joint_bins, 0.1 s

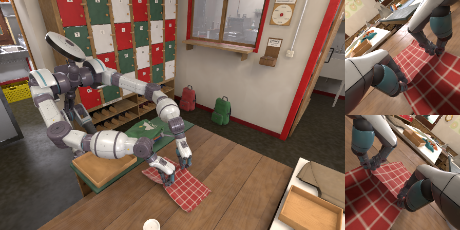R joints 108 14 -75 51 60 -53 19, 1034 -8 54, 2 1 -100, 94 35 3, 0, tips 21 44 154, 30 63 155, 5 61 155. L joints 111 26 -81 57 68 -49 17, 1030 140 55, 3 -1 -100, -95 30 -3, 0, tips 22 -47 153, 30 -64 155, 6 -60 154. Torso joints 345. Base. Camera 1525 -550 902, -56 66 -51, 76 65 2

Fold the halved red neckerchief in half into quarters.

129 129 129 130 128 126 128 0 128 128 128 128 128 128 128 128 128 130 129 129 131 128 125 129 0 128 128 128 128 128 128 128 128 128 128 128 128 128
